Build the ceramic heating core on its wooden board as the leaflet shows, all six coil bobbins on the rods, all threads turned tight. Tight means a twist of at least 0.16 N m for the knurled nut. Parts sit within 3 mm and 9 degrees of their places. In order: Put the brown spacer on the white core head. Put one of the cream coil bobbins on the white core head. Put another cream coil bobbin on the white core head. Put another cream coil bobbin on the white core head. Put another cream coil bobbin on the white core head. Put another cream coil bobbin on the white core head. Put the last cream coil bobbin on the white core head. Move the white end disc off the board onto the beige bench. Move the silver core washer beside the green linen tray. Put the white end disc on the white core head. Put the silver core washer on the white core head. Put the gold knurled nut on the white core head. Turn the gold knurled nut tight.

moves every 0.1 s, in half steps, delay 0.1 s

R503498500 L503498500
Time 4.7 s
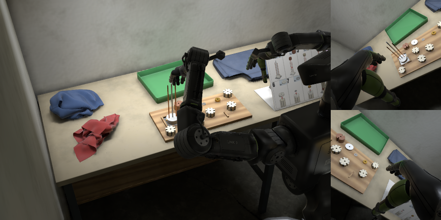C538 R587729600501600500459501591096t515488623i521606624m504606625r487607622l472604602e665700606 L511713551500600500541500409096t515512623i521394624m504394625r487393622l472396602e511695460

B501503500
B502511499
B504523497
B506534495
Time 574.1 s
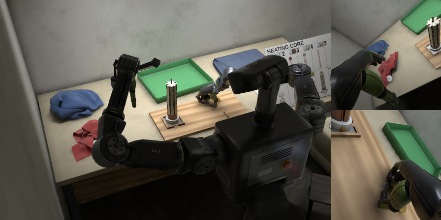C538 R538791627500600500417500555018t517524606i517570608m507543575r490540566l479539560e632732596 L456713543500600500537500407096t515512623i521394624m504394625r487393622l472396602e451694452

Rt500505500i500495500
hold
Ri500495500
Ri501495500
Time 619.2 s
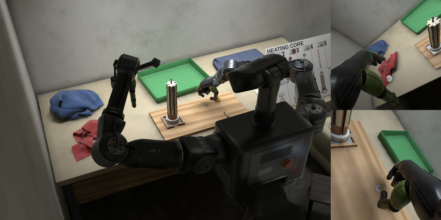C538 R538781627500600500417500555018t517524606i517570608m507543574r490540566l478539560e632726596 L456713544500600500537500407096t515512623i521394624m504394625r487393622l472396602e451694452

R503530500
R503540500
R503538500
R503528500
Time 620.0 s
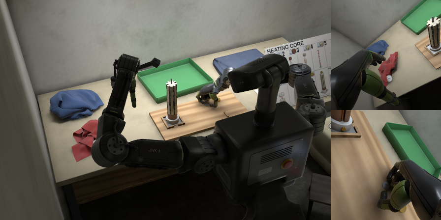C538 R538791627500600500417500555018t517524606i517570608m507543574r490540566l478539560e632732596 L456713543500600500537500407096t515512623i521394624m504394625r487393622l472396602e451694452

Rt501505500i501495500
hold
R501498498i500495500
Ri500495500
Rt500501500i500495500
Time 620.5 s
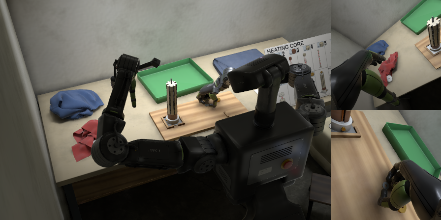C538 R538791627500600500417500555010t518528606i518564608m507543574r490540566l478539560e632732596 L456713544500600500537500407096t515512623i521394624m504394625r487393622l472396602e451694452

R503498500t499497500i500495500
Ri500495500
Ri500495500
Ri501495500
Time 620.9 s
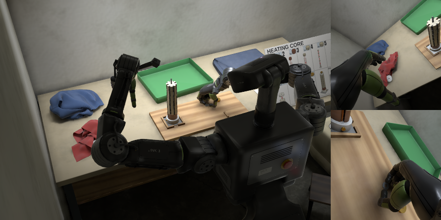C538 R538791627500600500417500555010t517526606i518559608m507543574r490540566l478539560e632732596 L456713544500600500537500407096t515512623i521394624m504394625r487393622l472396602e451694452

Ri501495500
Ri501495500
Rt500502499i500499499
Rt500505499i500498498m500500498r500501498l501500498
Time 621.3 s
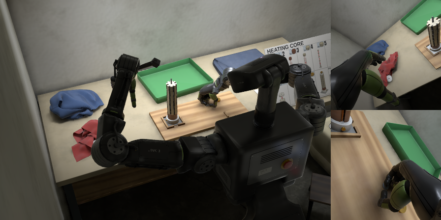C538 R538791627500600500417500555007t517526606i519553608m507543574r490540566l478539560e632732596 L456713544500600500537500407096t515512623i521394624m504394625r487393622l472396602e451694452

Rt501505500i500498500m499500500r500501500l501500500
Rt501504501r500500501
Rt500504501m500500501r500500501l500500501
Rt500505500
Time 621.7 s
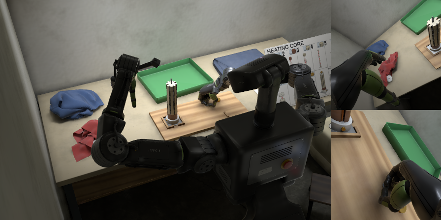C538 R538791627500600500417500555001t518532607i519551608m506543574r490540566l479539560e632732596 L456713544500600500537500407096t515512623i521394624m504394625r487393622l472396602e451694452

Rt500505500
Rt500505500
Rt500505500
Rt500505500
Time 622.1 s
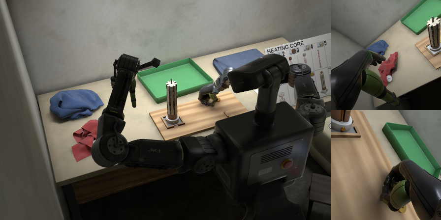C538 R538791627500600500417500555000t518537607i519551608m507543574r490541566l479539560e632732596 L456713544500600500537500407096t515512623i521394624m504394625r487393622l472396602e451694452

Rt500505500
Rt500501499i500498499
R503492500t500499499i500500499
R503480500t500493500i499507500
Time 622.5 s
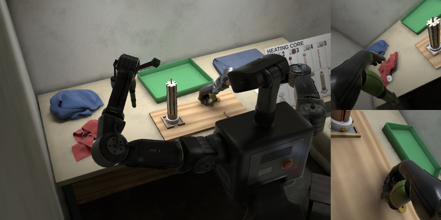C538 R538791627500600500417500555000t517539607i519552608m507543574r490541566l479539560e632732596 L456713544500600500537500407096t515512623i521394624m504394625r487393622l472396602e451694452

R503468500t500488500i498516500
R502462497t500488499i498517500
R501460498t500490499
R501464498t500494500
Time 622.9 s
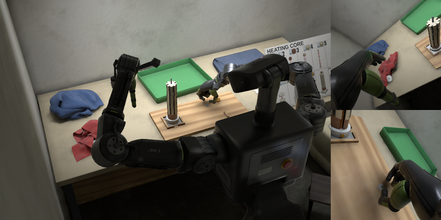C538 R538784627500600500417500555013t517528606i517567608m507543574r490541566l479539560e632729596 L456713543500600500537500407096t515512623i521394624m504394625r487393622l472396602e451694452

R503474500e502482501
R503486500
hold
hold
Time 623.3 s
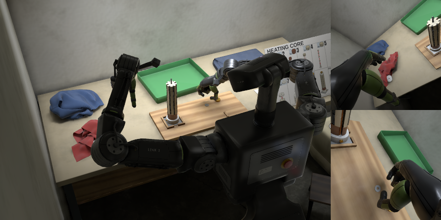C538 R538780627500600500417500555018t517524607i517570608m507543574r490541566l479539560e632726596 L456713544500600500537500407096t515512623i521394624m504394625r487393622l472396602e450694452

hold
R501516498
R501532498
R501542498
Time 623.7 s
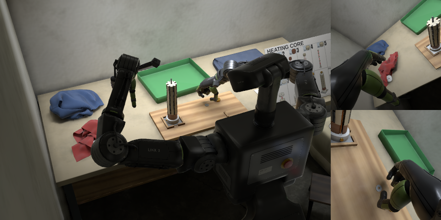C538 R538783627500600500417500555018t517524607i517570608m507543574r490541566l479539560e632727596 L456713543500600500537500407096t515512623i521394624m504394625r487393622l472396602e450694452

R500538500
R500530500
R501518498
R504508498
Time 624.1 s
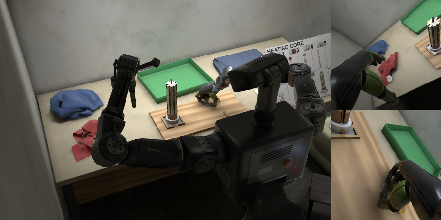C538 R537791627500600500417500555018t517524607i517570608m507543574r490541566l479539560e631732596 L456713544500600500537500407096t515512623i521394624m504394625r487393622l472396602e450694452

hold
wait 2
Rt500505500i500495500
hold
Ri501495500
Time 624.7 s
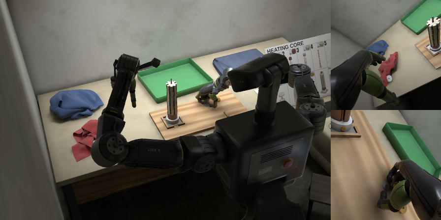C538 R538791627500600500417500555015t517525607i517568608m507543574r490541566l479539560e631732596 L456713544500600500537500407096t515512623i521394624m504394625r487393622l472396602e450694452

Rt500503500i501495500
Ri501495500
Rt500497500i501495500
Ri501495500
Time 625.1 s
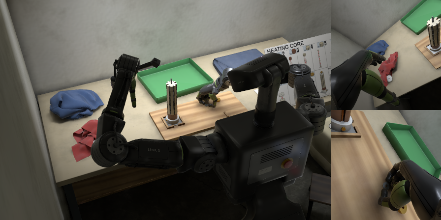C538 R537791627500600500417500555009t517529607i518562608m507543574r490541566l479539560e631732596 L456713543500600500537500407096t515512623i521394624m504394625r487393622l472396602e450694452

Ri500495500
Ri500495500
Ri500495500
Ri501495500
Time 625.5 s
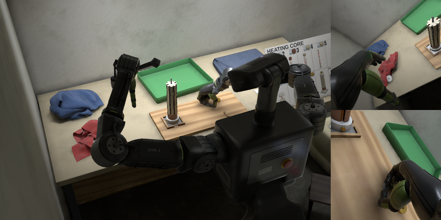C538 R537791627500600500417500555009t517526607i519556608m507543574r490541566l479539560e631732596 L456713544500600500537500407096t515512623i521394624m504394625r487393622l472396602e450694452

Rt500502499i500499499
Rt500506498i500497498m500500497r500500497l500500498
Ri500498498
Rm500500497r500500497l501500497
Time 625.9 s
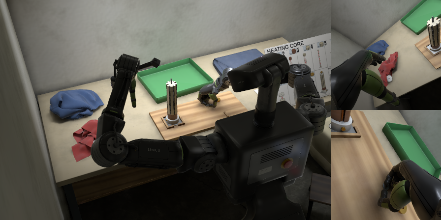C538 R537791627500600500417500555004t517529606i519552607m507544573r490541565l479539559e631732596 L456713544500600500537500407096t515512623i521394624m504394625r487393622l472396602e450694452

Rt500503501i500500501m500500502r500500502l500500501
Rt500503502
Rt500504501
Rt500505500
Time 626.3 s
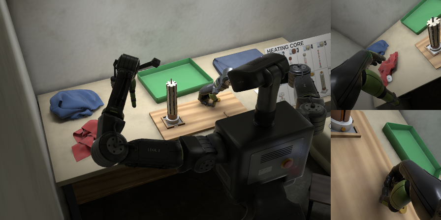C538 R537791627500600500417500555000t517533606i519551607m507543573r490540565l479539559e631732596 L456713544500600500537500407096t515512623i521394624m504394625r487393622l472396602e450694452

Rt500505500
Rt500505500
Rt500505500
Rt500505500i500499500
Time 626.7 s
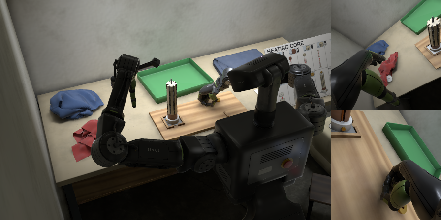C538 R537791627500600500417500555000t517538607i519552608m507543574r490541566l478539559e631732596 L456713544500600500537500407096t515512623i521394624m504394625r487393622l472396602e450694452

Rt500501499i500498499
Rt501503497i501495497m500500497r500500497l501500498
R503492500t501501498i501497498m500500498r500500498
R503480500t500495500i499506500m500500499r500500499l500500499
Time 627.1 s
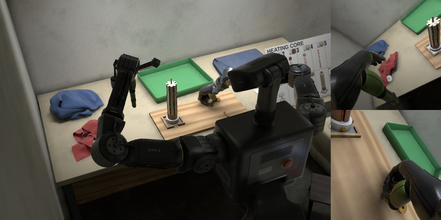C538 R538791627500600500417500555000t517540606i520551607m507544572r490540564l479539558e631732596 L456713544500600500537500407096t515512623i521394624m504394625r487393622l472396602e450694452

R501466498t500488501i498516501m499500502r500500502l500500501
R501460498t499486501i497517500l500500502
R503462500t499490499i498513500e502476501
R503466500t500493500m500500501
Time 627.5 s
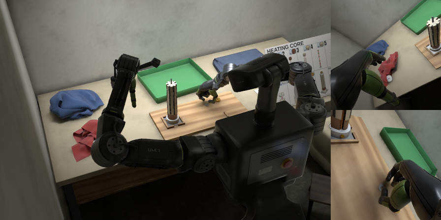C538 R537784627500600500417500555014t517527607i517568607m506543574r490540566l479539559e632728596 L456713543500600500537500407096t515512623i521394624m504394625r487393622l472396602e451694452

R503476500
R501486498
hold
hold
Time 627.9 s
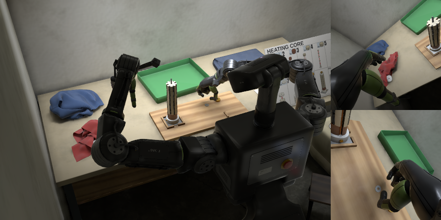C538 R537781627500600500417500555018t517524607i517570608m506543574r490540566l479539559e632726596 L456713544500600500537500407096t515512623i521394624m504394625r487393622l472396602e451694452

hold
R503516500
R506532499
R506540499
R504536501
